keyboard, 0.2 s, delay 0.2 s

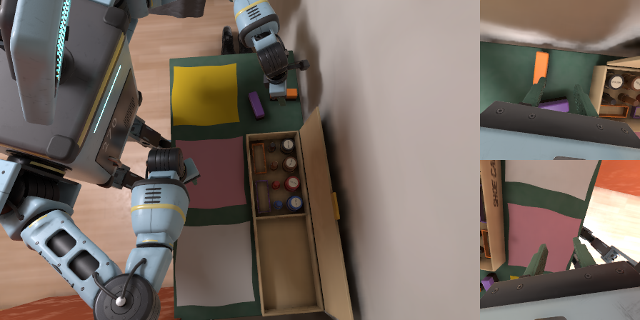R -165 882 164, 4 100 -8, -88 0 -48, 50. L 148 921 488, 28 96 -2, -5 0 -100, 54. Base. Camera 1039, 0 96 27, 100 0 0

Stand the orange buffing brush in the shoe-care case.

L> d6 f15 w13
